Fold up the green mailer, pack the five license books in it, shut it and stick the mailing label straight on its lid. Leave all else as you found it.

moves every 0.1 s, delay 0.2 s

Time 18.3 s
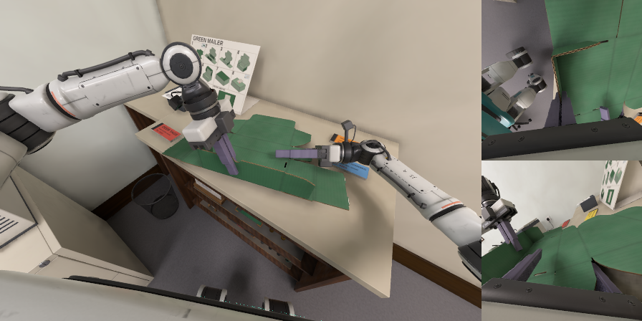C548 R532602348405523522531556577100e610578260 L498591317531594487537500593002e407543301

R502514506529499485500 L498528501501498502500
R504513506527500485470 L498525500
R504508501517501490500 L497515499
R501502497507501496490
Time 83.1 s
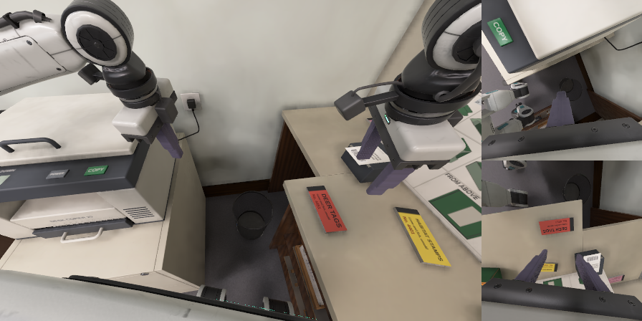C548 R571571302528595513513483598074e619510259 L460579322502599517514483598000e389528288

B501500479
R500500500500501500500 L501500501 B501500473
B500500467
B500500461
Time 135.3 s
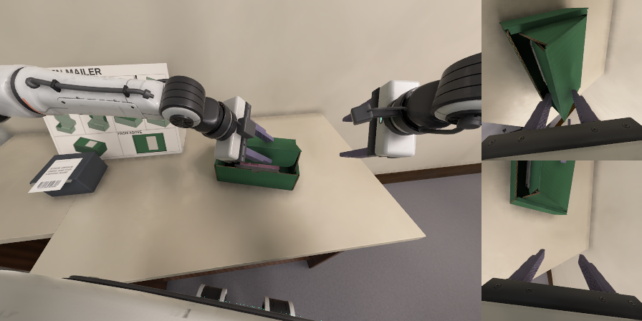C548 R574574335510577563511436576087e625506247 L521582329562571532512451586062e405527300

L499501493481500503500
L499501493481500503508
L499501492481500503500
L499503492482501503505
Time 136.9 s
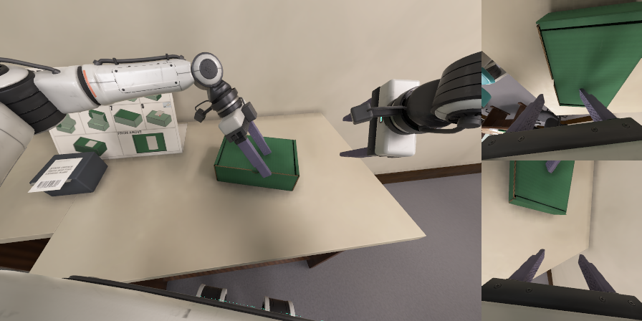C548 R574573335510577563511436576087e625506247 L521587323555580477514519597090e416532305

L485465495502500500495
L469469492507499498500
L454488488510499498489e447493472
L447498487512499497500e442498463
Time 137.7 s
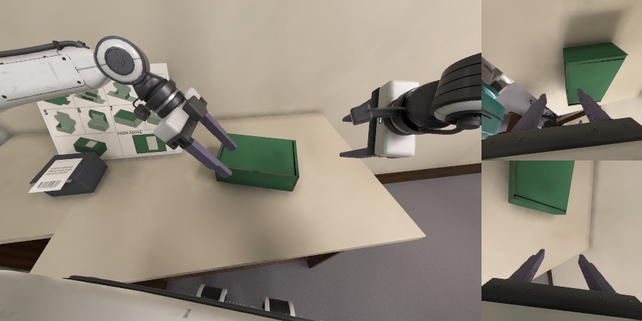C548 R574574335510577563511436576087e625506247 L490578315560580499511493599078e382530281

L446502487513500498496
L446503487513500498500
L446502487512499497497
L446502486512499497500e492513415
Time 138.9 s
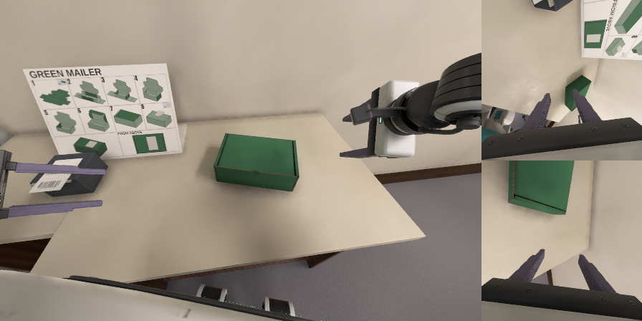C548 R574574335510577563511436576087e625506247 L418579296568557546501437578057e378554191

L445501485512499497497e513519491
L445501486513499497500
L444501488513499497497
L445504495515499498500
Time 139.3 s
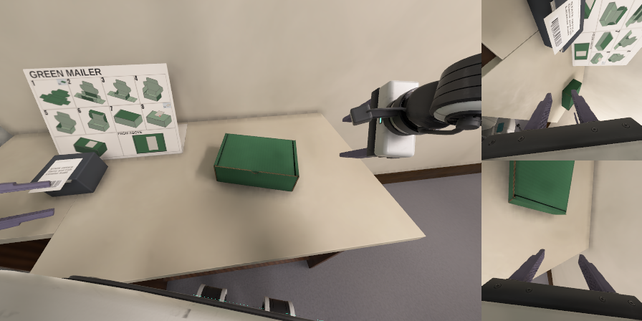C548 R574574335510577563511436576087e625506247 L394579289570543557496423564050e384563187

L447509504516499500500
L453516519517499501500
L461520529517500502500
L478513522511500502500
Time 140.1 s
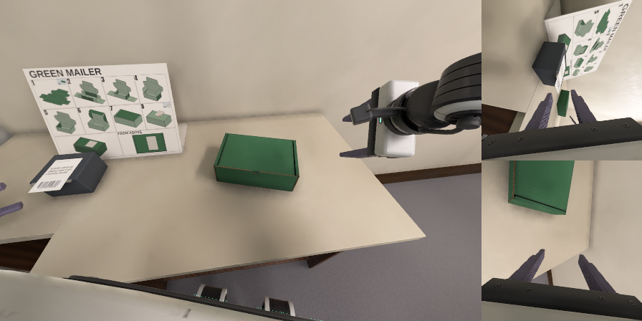C548 R574574335510577563511436576087e624506247 L366587296569521569495406534047e379573204

hold
hold
L500500501
hold
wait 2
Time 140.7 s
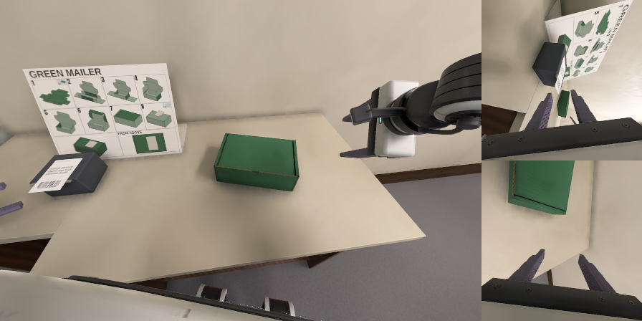C548 R574574335510577563511436576087e625506247 L366587296569521569495406534047e379573204

L510505512500500500494
L519509523
L518507522
L513504514500500500504
L507502506
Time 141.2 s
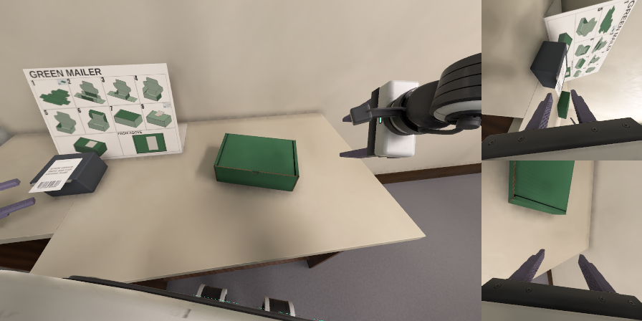C548 R574574335510577563511436576087e625506247 L371589303569521569495406534047e380576205

L502501502
hold
L500500500500500500460
hold
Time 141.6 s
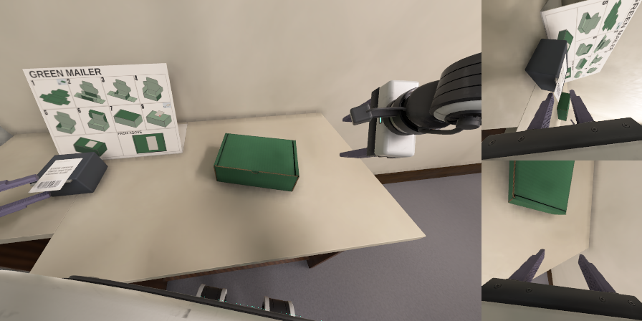C548 R574574335510577563511436576087e625506247 L374590305569521569495406534041e380576206

hold
hold
hold
hold
hold
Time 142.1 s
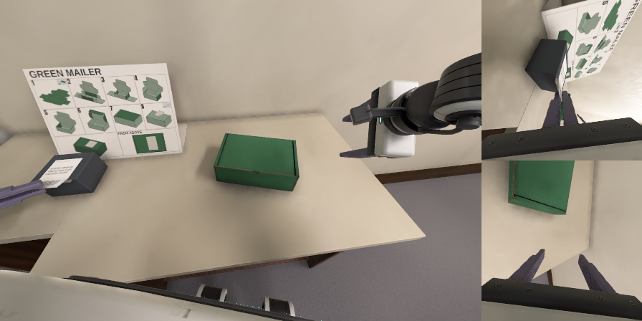C548 R574574335510577563511436576087e625506247 L374590305569521569495406534000e380576206

hold
L501494490495500499500
L503484479489500499500
L506469473488500499500
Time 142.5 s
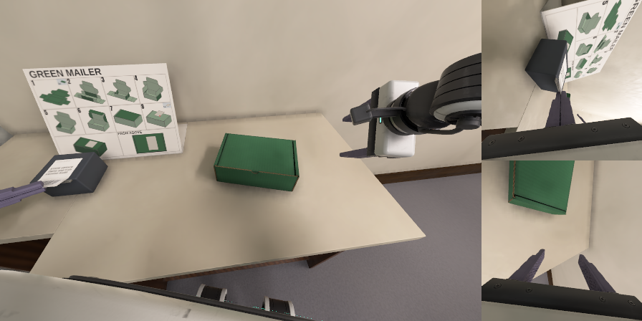C548 R574574335510577563511436576087e625506247 L374589304570523568495407537000e380575204

L512459475490500499500
L524460483491501499500e501479480
L537466493492503498500e500482486
L547478505493504498500
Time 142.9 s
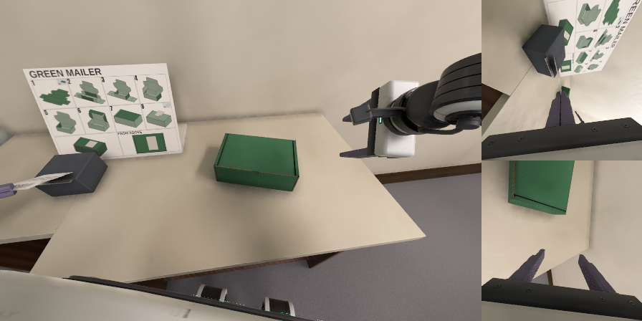C548 R574574335510577563511436576087e625506247 L380574294570534564494415552000e380566194

L553489514493504499500
L554494517494505499500
L555495518494505499500
L555496518494504499500
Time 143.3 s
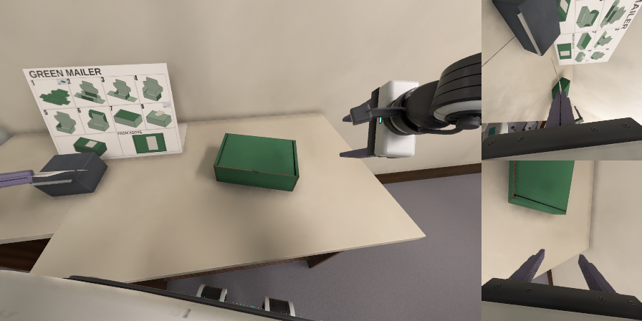C548 R574574335510577563511436576087e624506247 L402567299574539555496421561000e379561194

L555496518495504500500
L554496518496504500500
L554497518496504499500
L555498518498504499500
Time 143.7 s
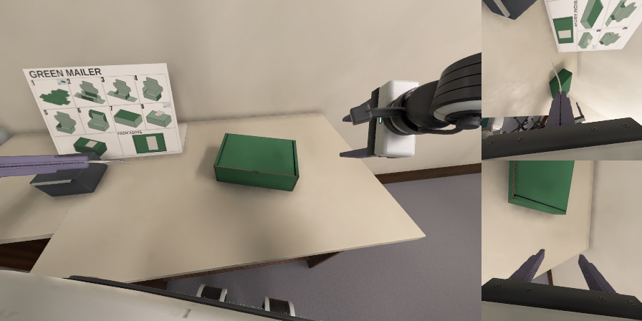C548 R574574335510577563511436576087e624506247 L427565306577544546500427568000e372555203

L555498518499504499500
L555499517501503499500
L555501517503503499500
L555502517504503500500
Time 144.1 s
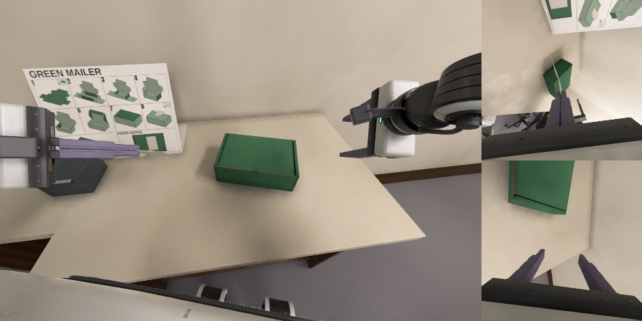C548 R574574335510577563511436576087e624506247 L451564314580544540504429570000e366547219

L555502517505502500500
L555503517506502499500
L555504516507502499500
L549503515507502499500e515484555
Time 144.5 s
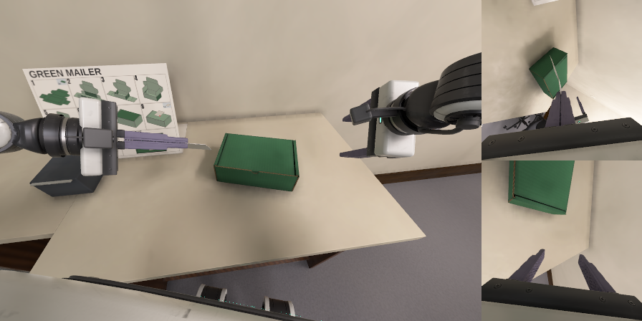C548 R574574335510577563511436576087e624506247 L476566321582541539506425565000e365539243

L544502513506502499500
R494502501498499502478 L541503512506502500500
R481505505491498507500 L541505511506502500500e523507545
R470507508486497511460 L540505512507501499500
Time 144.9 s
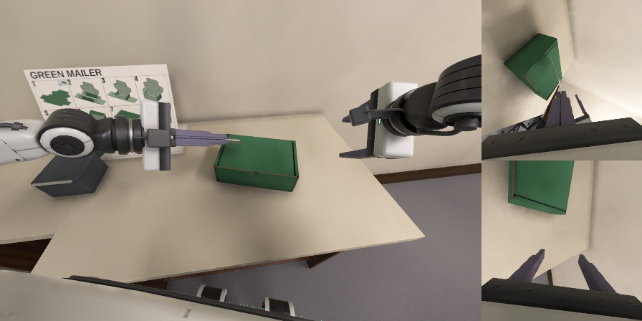C548 R573575335509578562511437577087e624506248 L496568326584537539508419559000e373534267

R462508510484497513460 L537512510508501499500
R458508510482497515460 L534519505511501498500
R455509511480496516500 L526524501512500498500
R454508511480496516500 L517527498511499498500
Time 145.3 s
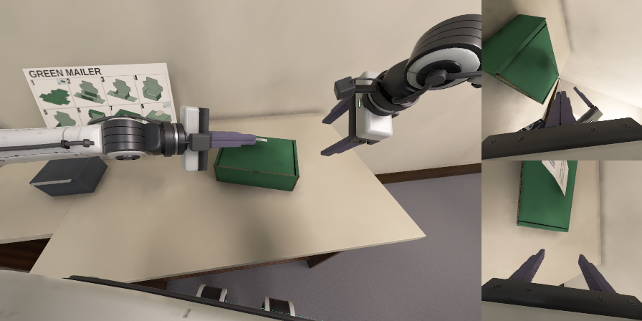C548 R557577339491591541517461591087e616505260 L513572329586531541508413548000e383545282

R454507510481496516460 L509528497508499499500
R455506509482496516460 L503527496
R469504507487497512460 L500518498
R487502503495499505460 L500508499
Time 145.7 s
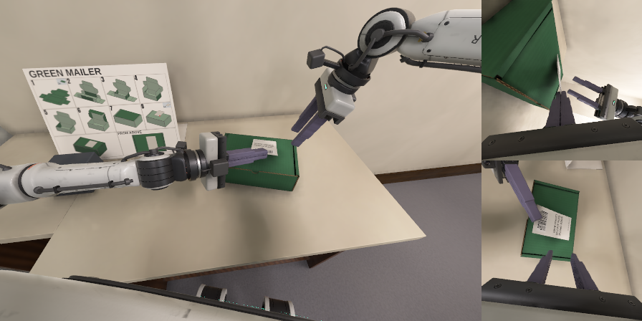C548 R537580344467594510516495599047e603514276 L518584327586525544507408539000e387562281

R499500500500501501460
R501499500
hold
hold
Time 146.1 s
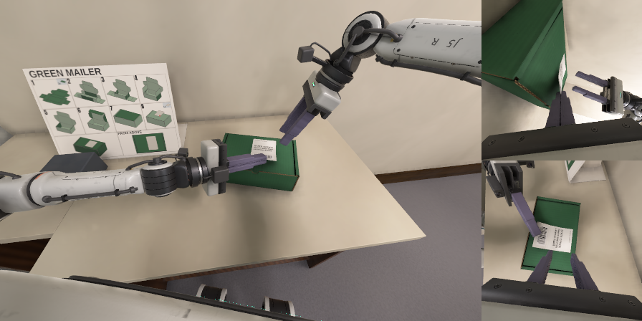C548 R534581344463593506516500599047e601516278 L518586327586525545506408538000e387564281

hold
R500500500500500500473
hold
hold
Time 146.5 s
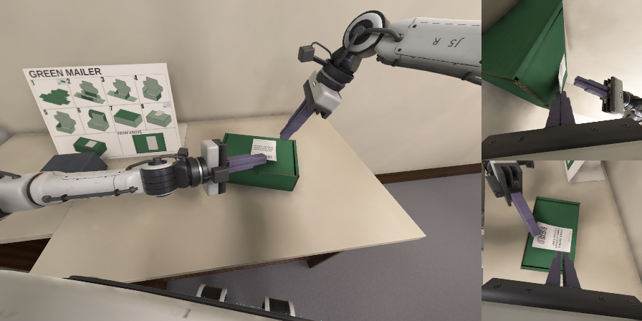C548 R534581344463593506516500599000e601516278 L518586327586525545507408538000e387564281

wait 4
R482508505e486499509 L502500498
R465516510 L503500496
R466520509
R476518506
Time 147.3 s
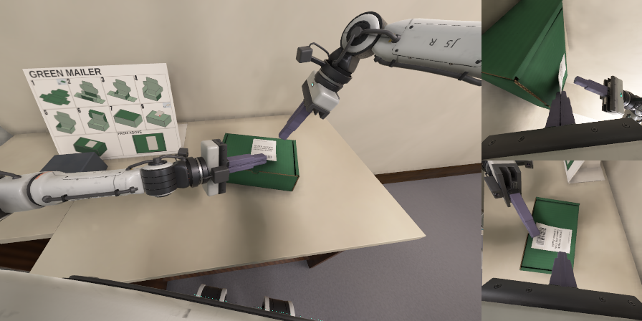C548 R528584346463593506516500599000e595517282 L519586327586525545507408538000e387565281

R488512503501500500500
R496507502
R500504500
R500505500
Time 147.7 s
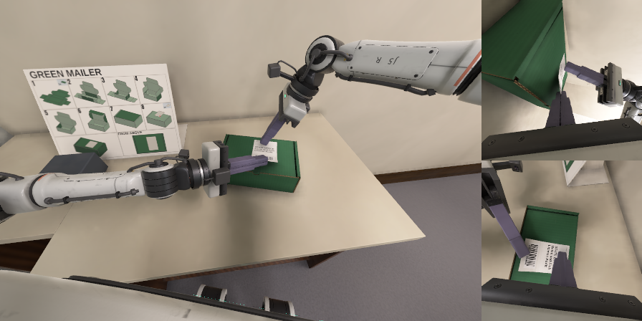C548 R520590348463593506516500599000e590520285 L519586326586525545506408538000e388565281

hold
L500500500500500500514
L500500500500500500509
hold
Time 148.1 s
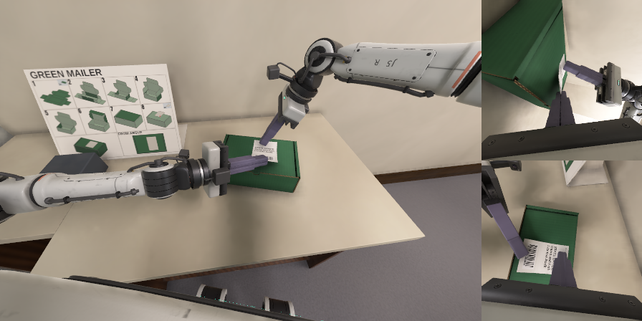C548 R520590348463593506516500599000e590520285 L519586326586525545506408538000e388565281

hold
hold
hold
L497500499500500500505
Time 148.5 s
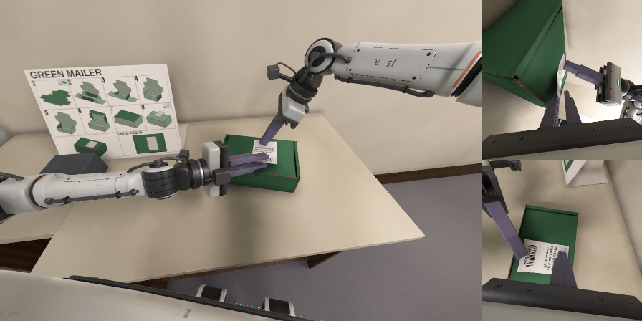C548 R520590348463593506516499599000e590520285 L519586326586524545506408538008e388565281

L480496493
R500504500 L461492490500500500516
R500497499 L451493501
R500491496 L450495516499500500513
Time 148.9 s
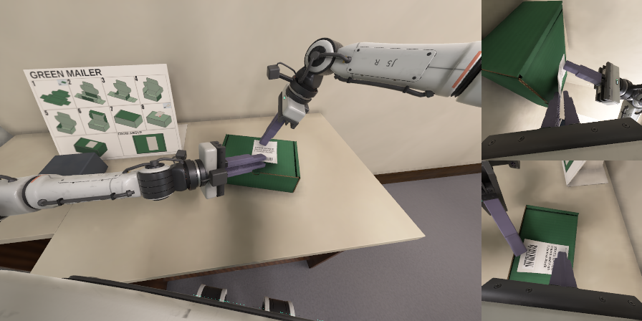C548 R519590348463593506516500599000e590520285 L513585324586524545506408538023e380560274

R498493487 L458495524
R497500478 L468493526
R497504476 L471493528501500499513
R498505485 L465493532e496479496
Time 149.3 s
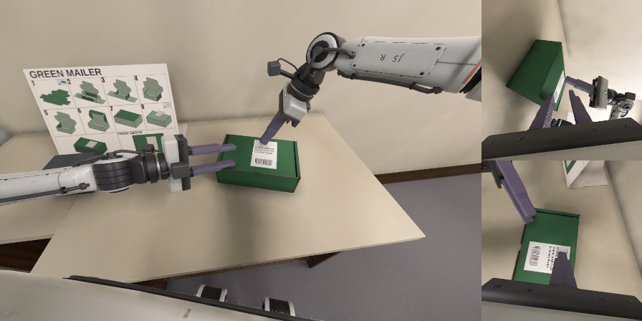C548 R519588344463593506516500599000e594518283 L493582330586525545506408539037e372545264

R499506495 L462494534e497485496
R500507499 L476496522499500501500e499493498
R500506500 L492500507e500498500
L500500501
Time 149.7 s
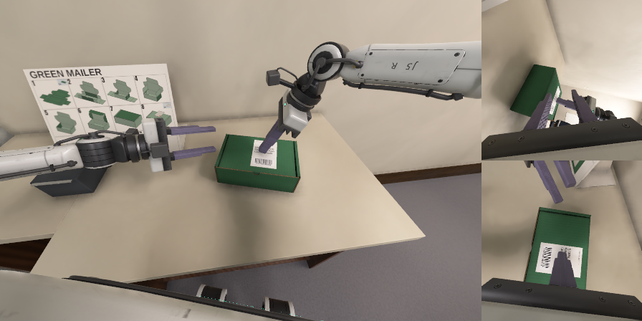C548 R518590339463593506516500599000e596517282 L478579344586524545506408538050e371539263

R500504500
R500497499
R499491496
R497493482e506489493
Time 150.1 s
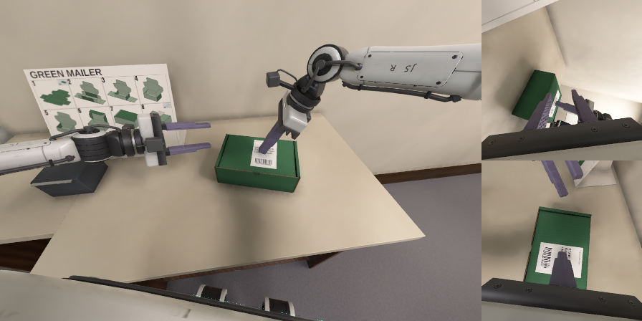C548 R518590339463593506516500599000e596517282 L478579344586525545506408539050e371539263

R495502469
R496507477
R499507493
R500506500
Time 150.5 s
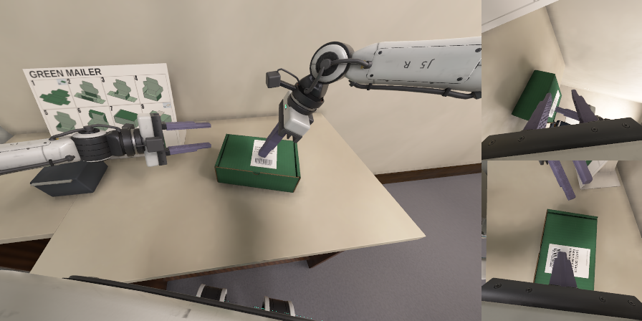C548 R517589330463593506516500599000e599514279 L478579344586525545506408539050e371539263

R500505500
R500505500
hold
hold
